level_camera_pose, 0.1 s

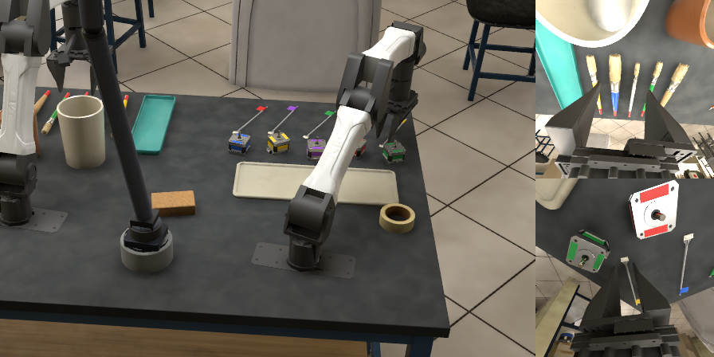R 310 1017 1660, 0 100 6, -85 -3 52, 26. L -411 930 1683, 2 100 -2, -98 2 17, 75. Camera 1050, 2 57 82, 100 -3 0
R578754665500600506415497552026 L397732671502600498402502517075

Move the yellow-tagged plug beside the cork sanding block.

R578758666499600505414497551026
